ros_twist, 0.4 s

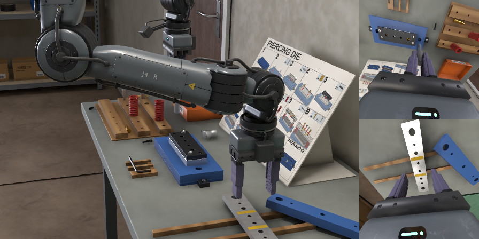R 374 -344 95, 1 0 -100, 100 -4 1, 61. L 343 89 200, 0 0 -100, -1 100 0, 15. Base. Camera -58 -1219 605, 28 89 -35, 96 -29 1

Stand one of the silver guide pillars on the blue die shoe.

right_twist: {linear: {x: 0.000, y: 0.000, z: 0.000}, angular: {x: 0.00, y: 0.00, z: 0.00}}
right_gripper: {position: 0.061}
left_twist: {linear: {x: 0.000, y: -0.265, z: 0.014}, angular: {x: 0.00, y: 0.00, z: 0.00}}
left_gripper: {position: 0.000}
cmd_vel: {linear: {x: 0.000, y: 0.000}, angular: {z: 0.000}}
